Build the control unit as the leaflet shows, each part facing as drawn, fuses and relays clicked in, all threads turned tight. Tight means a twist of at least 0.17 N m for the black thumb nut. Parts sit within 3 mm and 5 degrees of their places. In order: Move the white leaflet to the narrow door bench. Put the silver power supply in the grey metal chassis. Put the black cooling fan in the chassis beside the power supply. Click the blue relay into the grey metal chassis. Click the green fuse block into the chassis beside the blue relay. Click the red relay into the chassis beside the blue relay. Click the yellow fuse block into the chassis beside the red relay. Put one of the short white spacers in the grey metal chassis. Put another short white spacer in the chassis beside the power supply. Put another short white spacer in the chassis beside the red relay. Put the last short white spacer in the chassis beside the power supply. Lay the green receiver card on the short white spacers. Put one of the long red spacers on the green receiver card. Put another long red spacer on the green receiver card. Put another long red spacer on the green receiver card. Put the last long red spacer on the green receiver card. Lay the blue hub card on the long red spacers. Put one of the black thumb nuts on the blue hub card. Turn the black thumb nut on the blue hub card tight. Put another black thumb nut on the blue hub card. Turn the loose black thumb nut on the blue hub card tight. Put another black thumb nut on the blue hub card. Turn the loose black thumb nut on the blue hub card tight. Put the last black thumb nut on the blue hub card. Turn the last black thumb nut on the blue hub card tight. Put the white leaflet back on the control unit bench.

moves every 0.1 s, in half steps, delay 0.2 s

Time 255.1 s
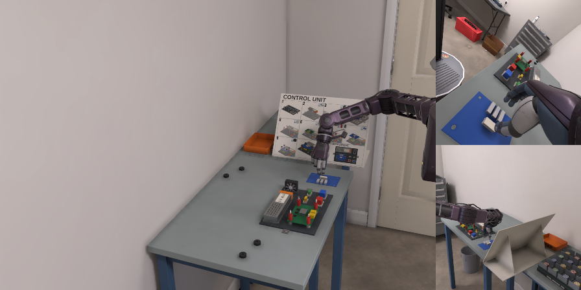C524 R597729696502600504457505410047t513510605i520569606m505569606r492534555l482533550e666664713

Rt500498500
R501502498
R501510498
R501522498
R501536498
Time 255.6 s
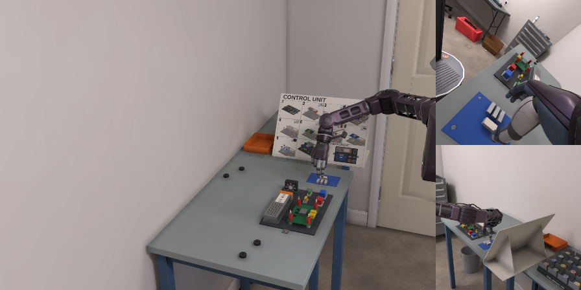C524 R597730696502600504457505410062t512502605i520576605m505576606r492534555l482533550e666665713

R501546498e491516494
R501540498
R501528498
R501514498
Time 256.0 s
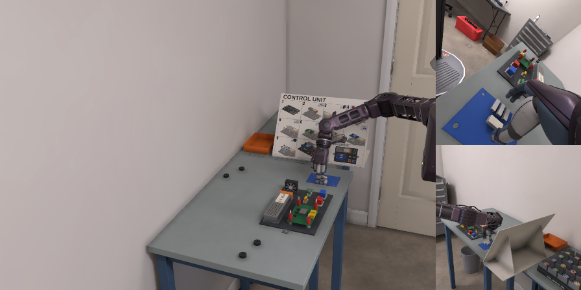C524 R597736696502600504457504410062t512502605i520576605m505576606r492534555l482533550e665668712

hold
R501500498
hold
hold
